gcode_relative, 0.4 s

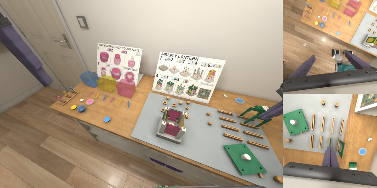R 380 -645 116, 0 0 -100, 93 -38 0, 1. L 331 290 403, 0 0 -100, 18 -98 0, 128. Base. Camera 151 -3 542, 70 -3 -72, -4 -100 0

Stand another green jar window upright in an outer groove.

T1 G91 G1 X-0.6 Y31.2 Z49.1 A0.0 B0.0 C2.0 S0.0
